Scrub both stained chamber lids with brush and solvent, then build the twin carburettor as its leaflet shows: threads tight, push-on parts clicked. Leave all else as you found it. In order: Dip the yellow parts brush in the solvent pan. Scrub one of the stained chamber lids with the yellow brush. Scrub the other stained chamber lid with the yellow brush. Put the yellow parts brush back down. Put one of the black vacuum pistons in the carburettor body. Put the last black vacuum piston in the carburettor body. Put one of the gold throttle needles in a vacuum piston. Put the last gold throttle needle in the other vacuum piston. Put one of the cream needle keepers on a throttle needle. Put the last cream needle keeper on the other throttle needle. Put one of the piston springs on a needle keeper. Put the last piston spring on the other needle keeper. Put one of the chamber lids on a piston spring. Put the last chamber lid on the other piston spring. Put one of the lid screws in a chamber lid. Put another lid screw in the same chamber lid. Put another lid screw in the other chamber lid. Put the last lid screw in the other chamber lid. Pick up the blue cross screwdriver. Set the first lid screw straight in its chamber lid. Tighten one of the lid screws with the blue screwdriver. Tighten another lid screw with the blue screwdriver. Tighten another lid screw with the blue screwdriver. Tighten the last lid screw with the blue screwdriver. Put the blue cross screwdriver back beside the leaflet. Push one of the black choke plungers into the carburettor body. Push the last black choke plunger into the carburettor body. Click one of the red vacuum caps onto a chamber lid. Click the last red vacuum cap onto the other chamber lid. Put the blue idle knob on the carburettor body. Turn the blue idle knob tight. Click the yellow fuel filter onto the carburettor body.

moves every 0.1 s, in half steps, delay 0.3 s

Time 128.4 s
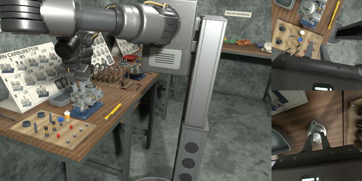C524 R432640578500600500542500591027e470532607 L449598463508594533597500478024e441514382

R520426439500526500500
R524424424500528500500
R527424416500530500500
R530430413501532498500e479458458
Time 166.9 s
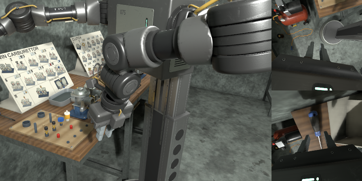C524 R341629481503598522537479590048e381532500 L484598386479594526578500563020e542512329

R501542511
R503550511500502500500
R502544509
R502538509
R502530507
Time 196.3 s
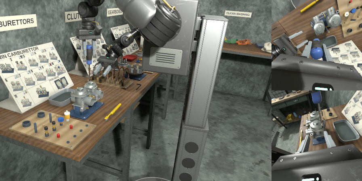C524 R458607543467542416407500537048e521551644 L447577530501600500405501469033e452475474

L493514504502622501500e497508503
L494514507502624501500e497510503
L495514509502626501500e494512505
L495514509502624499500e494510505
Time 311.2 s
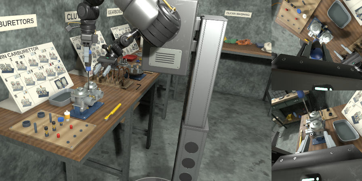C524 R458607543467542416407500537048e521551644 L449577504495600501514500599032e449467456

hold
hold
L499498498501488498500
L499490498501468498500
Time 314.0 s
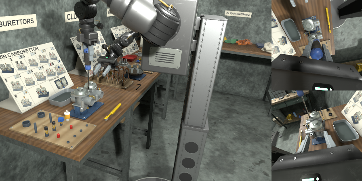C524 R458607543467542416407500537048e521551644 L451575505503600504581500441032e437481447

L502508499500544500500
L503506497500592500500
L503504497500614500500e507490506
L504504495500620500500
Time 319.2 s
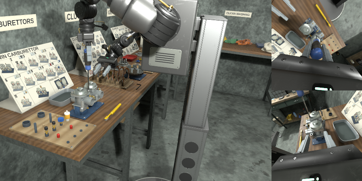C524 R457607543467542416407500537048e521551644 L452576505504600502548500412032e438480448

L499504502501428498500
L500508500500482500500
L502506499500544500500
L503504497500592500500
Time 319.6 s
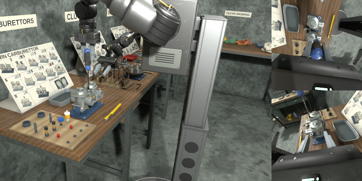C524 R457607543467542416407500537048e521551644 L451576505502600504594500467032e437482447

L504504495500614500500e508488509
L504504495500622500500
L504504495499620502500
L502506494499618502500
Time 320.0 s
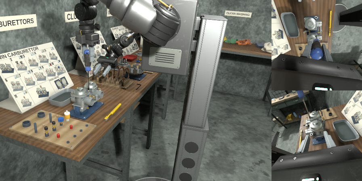C524 R457607543467542416407500537048e521551644 L451577505504600503564500423032e437481447

L499506496500622500500e513486514
L497506495500622500500
L497506495500620500500
L495506496500620500500e513484514
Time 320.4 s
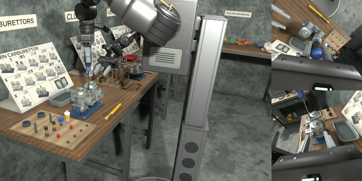C524 R458607543467542416407500537048e521551644 L452577504504600499482500402032e440478450

L495506496500620500500
L494506498500622500500
L494506498500622500500e513484514
L494506500500620500500
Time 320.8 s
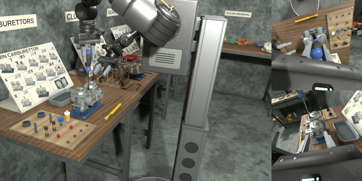C524 R458607543467542416407500537048e521551644 L451577503502600496413500451032e443474453

L496506501501620498500
L495506503500622500500e512488508
L497506503501620498500
L496506505501622498500e511488505
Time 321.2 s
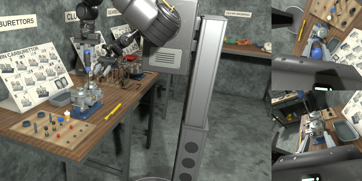C524 R458607543467542416407500537048e521551644 L450577503498600496407500537032e445471455

L498506506500622500500
L501506504501618498500
L501506504501620498500e504494499
L501506504501614498500
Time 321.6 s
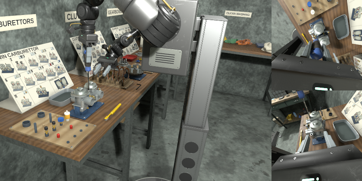C524 R458607543467542416407500537048e521551644 L449577504496600498469500595032e448468456

L501506502501570498500
L502506501500528500500
hold
hold
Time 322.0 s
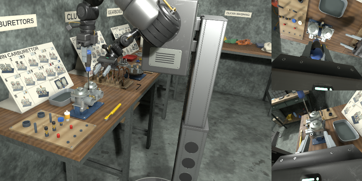C524 R458607543467542416407500537048e521551644 L449577505496600502541500591032e449466456

L501498498501486498500
L499490498501466498500
L499490496501432498500
L499494496500402500500e498502501
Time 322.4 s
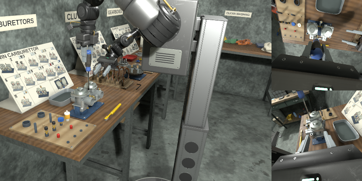C524 R458607543467542416407500537048e521551644 L449577505496600502540500592032e449466455

L501498496500386500500
L501498496500382500500
L504500495500382500500e492510500
L504500495500384500500
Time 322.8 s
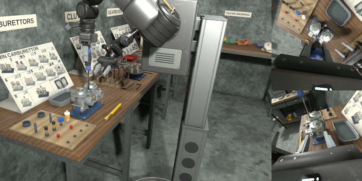C524 R458607543467542416407500537048e521551644 L449576504496600499478500597032e449467455

L504500495500384500500
L505500497500382500500e489514495
L505500497500384500500
L506500500500382500500
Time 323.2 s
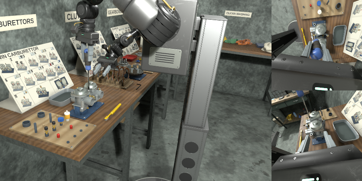C524 R457607543467542416407500537048e521551644 L450576503498600497412500547032e446470454

L506500502500384500500e488516490
L506500502500382500500
L504498501500382500500
L503498503500384500500e487516488
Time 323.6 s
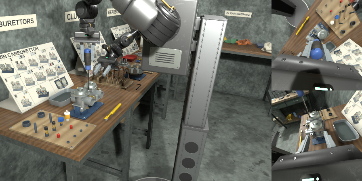C524 R457607543467542416407500537048e521551644 L451576503502600496406500465032e444473452

L503500505500382500500
L503500505500382500500e488514490
L501500504500384500500
L501500504501382498500
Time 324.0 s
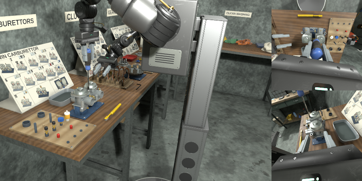C524 R457607543467542416407500537048e521551644 L452576504504600499466500406032e441477450

L499500504501382498500e491514489
L497500503498382499500
L497500503498384499500
L499500504500392500500
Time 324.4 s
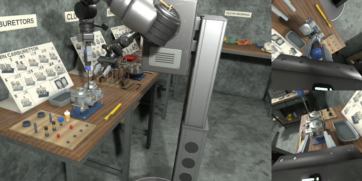C524 R457607543467542416407500537048e521551644 L452576505504600503549500413032e438480447

L498504501500430500500e496506499
L500506500500482500500
L502506499500544500500
L505504497500592500500
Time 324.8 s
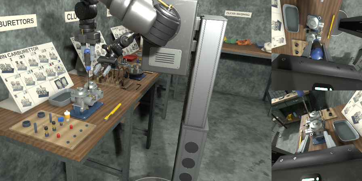C524 R457607543467542416407500537048e521551644 L451576505502600504594500467032e437482447

L504504495500616500500e507490504
L502506494500620500500
L502506494500622500500
L502508494500622500500e510486515
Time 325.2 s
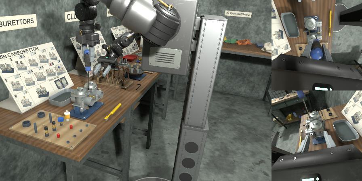C524 R458607543467542416407500537048e521551644 L452577505504600503564500423032e438481448

L500508494500620500500e512484516
L497508495500620500500e510486515
L495508494500618500500e511488514
L495508496500618500500e512486516
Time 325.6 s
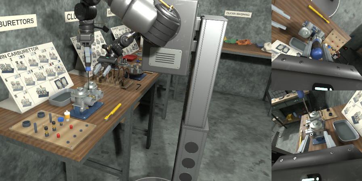C524 R458607543467542416407500537048e521551644 L452577504504600499481500402032e440478450

L495508496502620501500e513486514
L494508498500620500500e511488514
L494508500500620500500e513488514
L494506500500622500500e513486512
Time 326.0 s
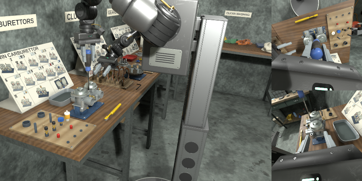C524 R458607543467542416407500537048e521551644 L451577503502600496412500452032e443474453

L496506501502620501500
L495506503502622501500
L494506505501622498500e510488507
L496506505501620498500
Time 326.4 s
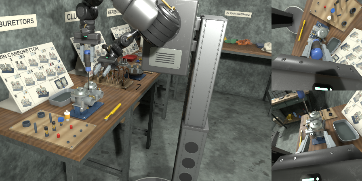C524 R458607543467542416407500537048e521551644 L450577503498600496407500536032e446471455

L498506506500620500500
L500506506500622500500e507492504
L500506506501620498500
L501506504501612498500
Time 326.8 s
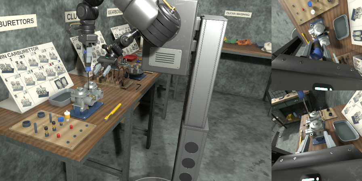C524 R458607543467542416407500537048e521551644 L449577504496600499469500595032e448468456

L501506502501570498500
L502506501501528498500
hold
hold
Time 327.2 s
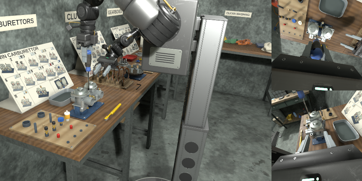C524 R458607543467542416407500537048e521551644 L449577505496600502541500591032e449467456

L501498498500486500500e504496501
L501490498501466498500
L499490496501432498500
L499494496500402500500e498504499
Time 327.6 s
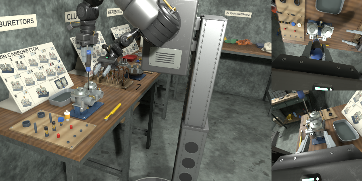C524 R458607543467542416407500537048e521551644 L449577505496600502540500592032e449466456

L500498494500388500500
L502500494500384500500
L503500497500382500500e491510502
L503500497500382500500
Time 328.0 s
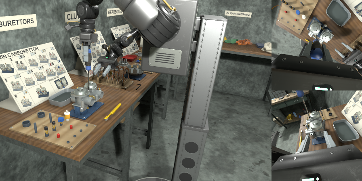C524 R458607543467542416407500537048e521551644 L449576504496600499478500598032e449467455

L504500495500382500500
L506500495500384500500e489514495
L505500497500384500500
L506500500500382500500
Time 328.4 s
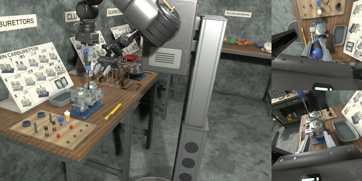C524 R458607543467542416407500537048e521551644 L450576503498600497412500547032e446470454

L506500502500384500500e488514492
L506500502500384500500
L503498503500382500500
L503498503500382500500e487518488
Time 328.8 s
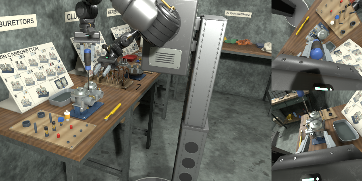C524 R457607543467542416407500537048e521551644 L451576503502600496407500464032e443473452

L503500503500382500500
L503500505500382500500e489516488
L503500505501382498500
L501500504501382498500e491514489
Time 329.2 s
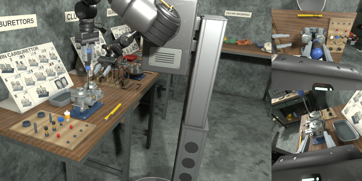C524 R457607543467542416407500537048e521551644 L452576504504600499465500406032e441477450

L499500504500382500500
L497500503498382499500
L497500503498384499500e493512496
L497500503500390500500
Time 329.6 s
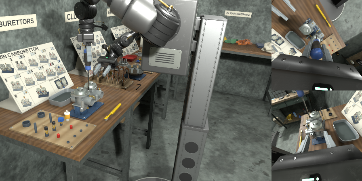C524 R457607543467542416407500537048e521551644 L452576505504600503549500413032e438480447

L499502502500430500500
L500506500500482500500
L501506498500544500500
L503506497500592500500e505492506
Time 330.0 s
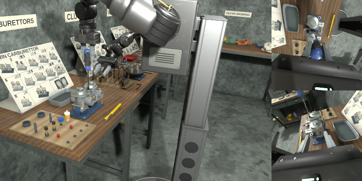C524 R457607543467542416407500537048e521551644 L451576505502600504594500467032e437483447

L504504495500616500500
L504504495499620502500
L504506495499620502500e511486514
L502506494500620500500
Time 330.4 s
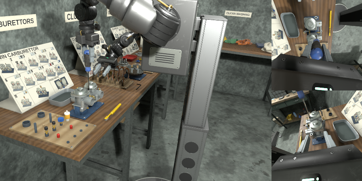C524 R457607543467542416407500537048e521551644 L451577505504600503564500423032e437482447

L497506495500620500500
L497506495500620500500e512484516
L497506495500620500500
L497506495500620500500
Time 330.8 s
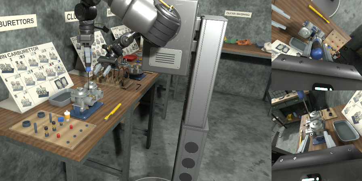C524 R458607543467542416407500537048e521551644 L452577504505600499481500402032e440479450

L495506496500620500500e514484517
L494506498500620500500
L494506498500622500500
L494506500500620500500e513486512
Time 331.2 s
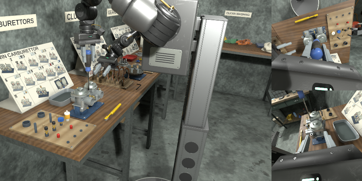C524 R458607543467542416407500537048e521551644 L451577503502600496413500451032e443475453

L493506502500620500500
L495506503500622500500
L497506503500620500500e510488507
L497506503501620498500
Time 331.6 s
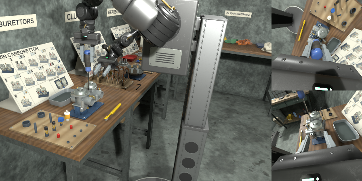C524 R458607543467542416407500537048e521551644 L450577503498600496407500537032e446471455

L498506506501622498500e509490505
L498506506501622498500
L500506506500622500500
L503506505500610500500e506494502
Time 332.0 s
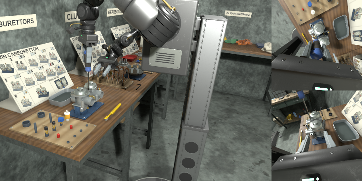C524 R458607543467542416407500537048e521551644 L449577504496600499468500595032e448468456

L501506502500572500500
L502506501501528498500
L500506500
hold
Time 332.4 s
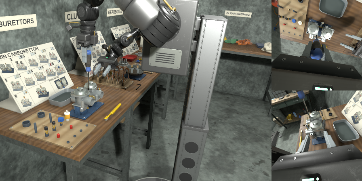C524 R458607543467542416407500537048e521551644 L449577505495600502541500591032e449466456

L500506500500498500500
L501498498500486500500
L501490498500468500500
L499490498500432500500
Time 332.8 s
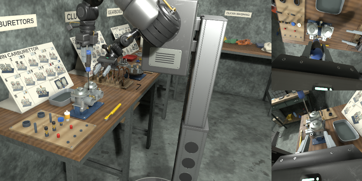C524 R458607543467542416407500537048e521551644 L449577505496600502543500590032e449466456

L499494496500402500500e498502501
L502498494500386500500
L502500494500382500500
L504500495500382500500e490512497
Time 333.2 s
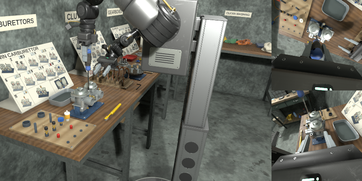C524 R457607543467542416407500537048e521551644 L449576504496600500499500600032e449467455

L504500495500384500500
L503500497500384500500e491510495
L505500497502384501500
L507500498500382500500
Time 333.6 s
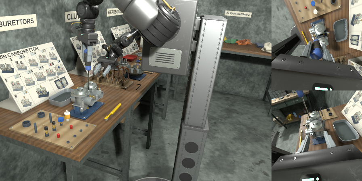C524 R457607543467542416407500537048e521551644 L450576503497600496424500564032e447469455

L507500498500382500500e486516492
L504500501500382500500
L506500502500384500500
L505500504500382500500e489516488
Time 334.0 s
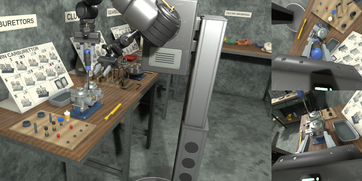C524 R458607543467542416407500537048e521551644 L451576503501600496401500485032e444472453

L505498504500380500500
L503498503500382500500
L503500505500382500500e487516488
L501500504500384500500
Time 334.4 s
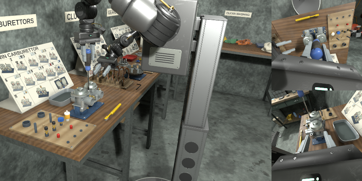C524 R458607543467542416407500537048e521551644 L452576503504600498446500416032e441476450

L499500504500382500500
L498500506500382500500e492512493
L499500504501384498500
L499498504501382498500
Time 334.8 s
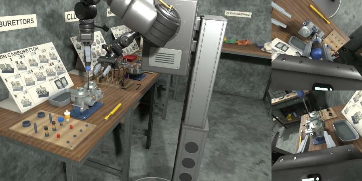C524 R457607543467542416407500537048e521551644 L452576504504600502530501405032e439480448

L497500503500390500500e494510498
L498504501498430499500
L500506500500480500500
L502506499500544500500
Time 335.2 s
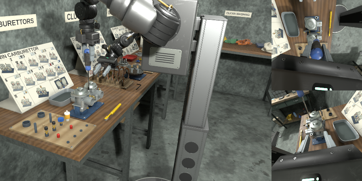C524 R457607543467542416407500537048e521551644 L451576505502600504590500457032e437482447

L503506497500594500500
L504504495500616500500e508488509
L504506495500620500500
L502508494500622500500
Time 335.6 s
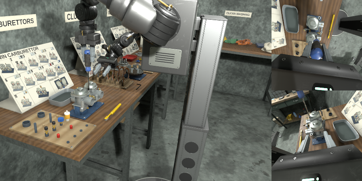C524 R458607543467542416407500537048e521551644 L451577505503600504579500439032e437483447

L502508494500620500500e511488514
L500508494500618500500e513486514
L498508493500620500500e512486516
L495508494500622500500e510488515
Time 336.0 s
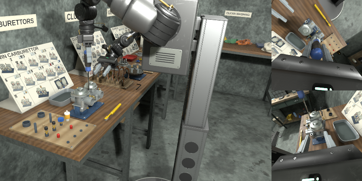C524 R458607543467542416407500537048e521551644 L452577504505600500504500400032e439479449

L495508496500620500500e512488516
L495508496500622500500e512486516
L494508498500620500500e513486514
L494508498500620500500e513486514
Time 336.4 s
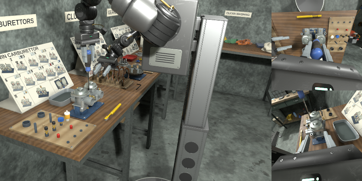C524 R458607543467542416407500537048e521551644 L451577503503600497425500434032e442475452

L494508500500620500500e511488512
L493508502501622498500e510490509
L495508503501620498500e510490507
L497508503502622499500e510490507
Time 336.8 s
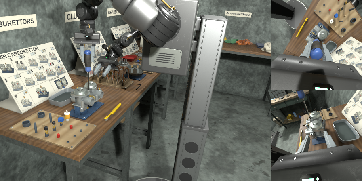C524 R458607543467542416407500537048e521551644 L450577503499600495401500515032e445472455

L497508503502622501500
L498508506500622500500
L498508506501620498500
L500508506501620498500e506494502
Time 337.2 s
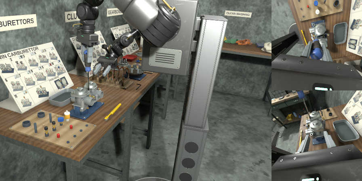C524 R458607543467542416407500537048e521551644 L449577503496600498448500586032e448468456

L501508504501612498500e505494504
L503506503500572500500
L502506501500526500500
hold
